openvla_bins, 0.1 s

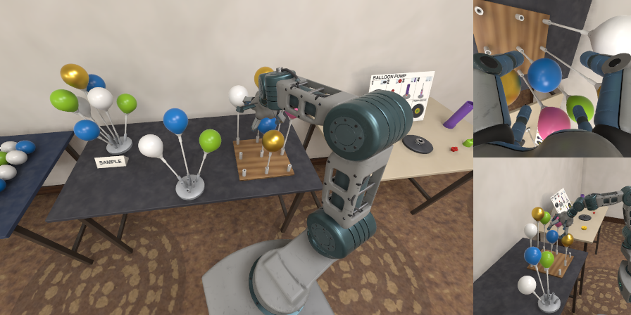R 107 -180 795, 2 8 100, 48 -87 6, 120, tips 0 -70 157, 69 0 157, 0 69 158, -69 0 157. Base. Camera 1564, 0 -66 -75

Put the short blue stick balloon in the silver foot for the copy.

133 130 136 122 131 131 191 128 128 128 128 128 128 128 128 128 128 128 128 128 128 128
